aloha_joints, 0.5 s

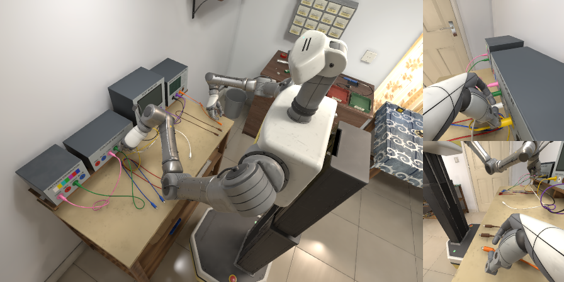R joints 24 52 -28 70 103 -104 -62, 430 -439 787, -63 5 -78, 11 99 -1, 7, tips 17 34 122, 18 67 124, 7 47 80, -11 43 71. L joints 37 -1 -37 75 -20 -112 140, 682 98 878, 46 -1 -89, 9 -100 5, 0, tips 18 -42 123, 19 -62 124, 7 -48 68, -11 -47 60. Torso joints 782. Base. Camera 97 532 1744, 22 -61 -76, -87 -48 13
[0.648, -0.011, -0.645, 1.307, -0.350, -1.948, 2.439, 0.00, 0.018, -0.042, 0.123, 0.019, -0.062, 0.124, 0.007, -0.048, 0.068, -0.011, -0.047, 0.060, 0.423, 0.907, -0.481, 1.219, 1.803, -1.811, -1.089, 0.07, 0.017, 0.034, 0.122, 0.018, 0.067, 0.124, 0.007, 0.047, 0.080, -0.011, 0.043, 0.071, 0.782, 0.000, 0.000, 0.000]

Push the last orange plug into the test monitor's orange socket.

[0.673, -0.013, -0.634, 1.256, -0.338, -1.919, 2.444, 0.00, 0.024, -0.080, 0.097, 0.028, -0.026, 0.094, 0.007, -0.048, 0.068, -0.011, -0.047, 0.060, 0.400, 0.876, -0.493, 1.215, 1.779, -1.773, -1.096, 0.07, 0.017, 0.033, 0.122, 0.018, 0.067, 0.123, 0.007, 0.046, 0.080, -0.011, 0.043, 0.071, 0.782, 0.000, 0.000, 0.000]
